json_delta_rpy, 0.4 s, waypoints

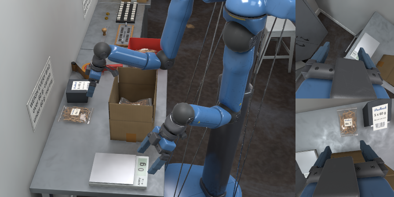R 505 -262 1031, 25 -15 -96, -38 -92 5, 94. L 442 304 1102, 57 1 -82, 1 -100 0, 94. Base. Camera 773 1099 2112, -29 -71 -64, -93 36 2

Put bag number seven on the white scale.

{"right": {"position": {"x": 44.6, "y": -65.5, "z": -131.1}, "rotation": {"roll": 3.5, "pitch": 0.7, "yaw": -0.7}}, "left": {"position": {"x": -0.9, "y": 0.4, "z": 0.2}}, "base": {"forward": 0.0, "left": -0.1, "turn_left": 0.0}}
